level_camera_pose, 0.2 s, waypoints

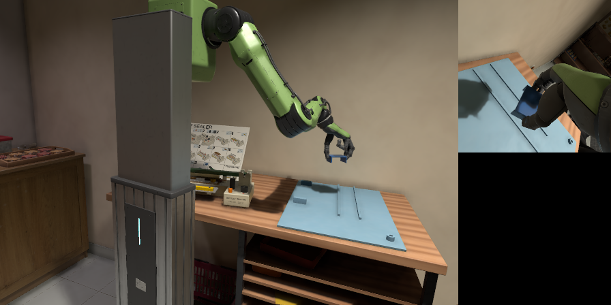R 446 222 1119, 3 100 -7, 100 -3 0, 56, tips 15 10 125, 24 81 125, 7 81 125, -10 43 56. Base. Camera 1235, 1 20 98, 100 -4 0
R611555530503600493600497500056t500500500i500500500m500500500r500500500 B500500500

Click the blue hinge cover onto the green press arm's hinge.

R598557526505600494599496516041t501513499i499494500m500494499
